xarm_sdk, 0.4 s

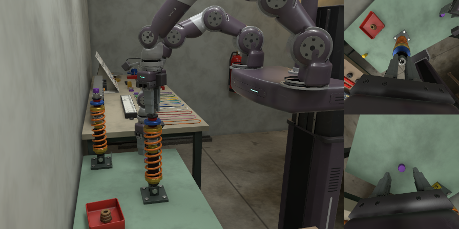R 457 -273 760, 0 0 -100, 70 71 0, 60. L 471 8 1015, 0 1 -100, -69 -72 -1, 21. Base. Camera 616 970 1274, -21 -94 -28, -98 21 0
right.set_servo_cartesian([456.9, -272.5, 759.5, -179.9, -0.1, 135.3])
right.set_gripper_position(541)
left.set_servo_cartesian([470.6, 8.0, 1014.9, -179.6, 0.4, -43.9])
left.set_gripper_position(193)
base.move(0.0, 0.0, 0.0)

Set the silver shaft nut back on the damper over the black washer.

left.set_servo_cartesian([471.3, 7.6, 1012.3, -179.6, 0.2, -43.9])
left.set_gripper_position(2)
